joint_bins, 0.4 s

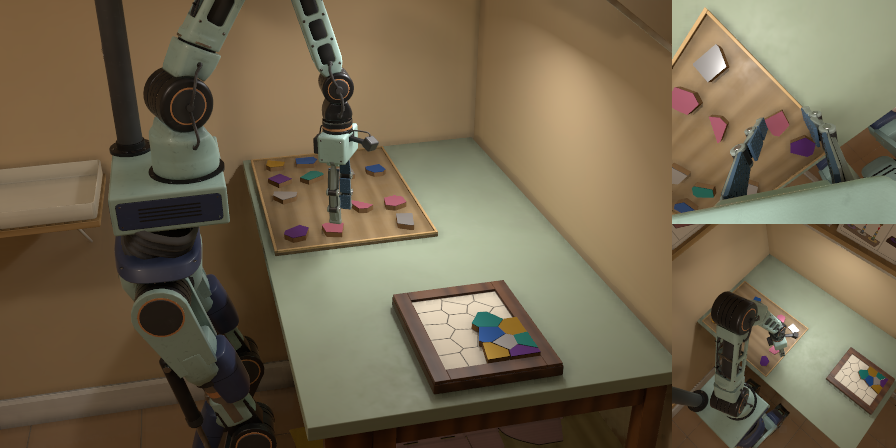R joints -19 27 -9 137 14 16 28, 351 60 86, 1 0 -100, -50 -87 0, 63. Torso joints 412. Base. Camera 39 -1551 907, 16 87 -47, 98 -20 -3

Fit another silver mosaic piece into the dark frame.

59 129 127 130 130 125 173 116 128 128 128 128
